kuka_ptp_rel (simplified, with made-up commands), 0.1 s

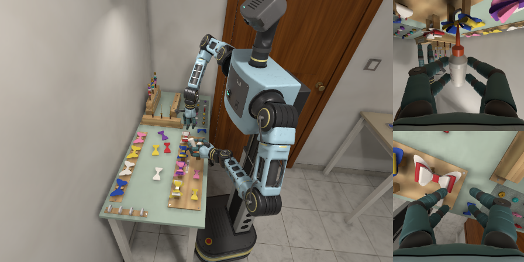R joints 24 88 -81 129 -136 51 -37, 225 -330 114, 0 0 -100, 9 -100 0, 38, tips 18 -27 131, 19 27 131, -19 27 131, -19 -27 131. L joints 9 34 -90 109 -70 -30 -2, 246 -94 167, 53 -79 -31, 83 55 0, 27, tips 19 21 131, 19 -23 131, -19 -22 131, -19 21 131. Torso joints 889. Base. Camera 446 696 963, -20 -74 -65, -98 20 7

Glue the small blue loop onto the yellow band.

R: PTP_REL {A1 -0.01, A2 0.03, A3 -0.01, A4 0.00, A5 -0.01, A6 -0.05, A7 -0.01}
R: GRIP(37.7)
L: PTP_REL {A1 -0.01, A2 -0.03, A3 -0.01, A4 -0.01, A5 0.03, A6 -0.02, A7 -0.05}
L: GRIP(12.5)
SET_base({forward 0.0, left 0.0, turn_left -1.37})
